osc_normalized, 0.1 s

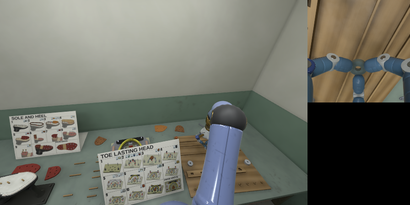R 493 -281 117, 0 1 -100, 97 -23 -1, 19, tips 0 -18 132, 15 9 133, -15 8 133. Base. Camera 28 136 807, 82 -14 -56, -16 -99 0

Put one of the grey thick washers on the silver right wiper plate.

[0.064, 0.126, -0.002, 0.003, -0.002, 0.030, 0.94, 0.000, 0.000, 0.000, 0.000, 0.000, 0.000, 0.000, 0.000, 0.000, 0.000, 0.000, 0.000]
